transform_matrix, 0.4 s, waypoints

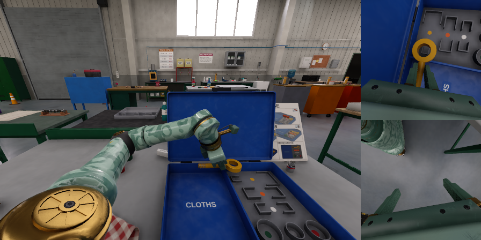R 390 -328 148, 1 0 -100, 98 18 1, 110. L 551 325 100, 49 -4 -87, -52 -82 -25, 17. Base. Head 56 20. Camera 195 77 429, 52 78 -35, 83 -56 0
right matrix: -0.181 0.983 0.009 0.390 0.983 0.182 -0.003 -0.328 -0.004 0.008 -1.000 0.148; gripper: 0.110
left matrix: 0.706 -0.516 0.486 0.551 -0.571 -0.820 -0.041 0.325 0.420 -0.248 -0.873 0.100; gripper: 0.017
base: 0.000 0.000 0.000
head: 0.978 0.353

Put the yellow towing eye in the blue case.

right matrix: -0.181 0.983 0.009 0.390 0.983 0.181 -0.002 -0.328 -0.003 0.008 -1.000 0.148
left matrix: 0.697 -0.520 0.495 0.670 -0.577 -0.815 -0.044 0.257 0.426 -0.255 -0.868 0.090; gripper: 0.000
base: 0.000 0.000 -0.001
